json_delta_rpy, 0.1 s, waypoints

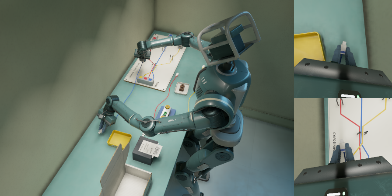R 583 -408 912, 12 -45 -88, -99 -13 -7, 15. L 644 220 845, 26 39 -89, 91 -41 8, 16. Base. Camera 118 1049 2106, 20 -66 -72, -96 -29 0

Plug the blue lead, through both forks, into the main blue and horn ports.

{"right": {"position": {"x": -0.2, "y": -0.2, "z": 11.7}, "rotation": {"roll": 0.5, "pitch": 0.0, "yaw": -0.1}, "grip": 0.00}, "left": {"position": {"x": 1.2, "y": -0.3, "z": 25.6}, "rotation": {"roll": 0.5, "pitch": 0.3, "yaw": 0.2}, "grip": 0.00}, "base": {"forward": 0.3, "left": 0.1, "turn_left": 0.0}}
